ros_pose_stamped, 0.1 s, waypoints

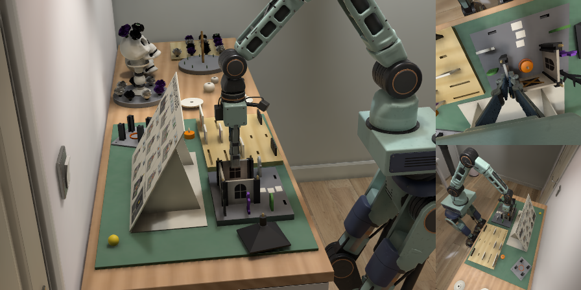R 490 55 98, 0 1 -100, -2 100 1, 5. Base. Camera 637 1653 918, -6 -90 -43, -100 8 -4
pose: {position: {x: 0.4902, y: 0.0552, z: 0.0978}, orientation: {x: -0.011, y: 1.000, z: 0.004, w: 0.002}}
gripper: {position: 0.0046}
base: {forward: 0.0000, left: 0.0000, turn_left: 0.000}

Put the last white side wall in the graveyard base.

pose: {position: {x: 0.4910, y: 0.0559, z: 0.0898}, orientation: {x: -0.011, y: 1.000, z: 0.000, w: 0.005}}
gripper: {position: 0.0166}
base: {forward: -0.0004, left: 0.0003, turn_left: 0.000}
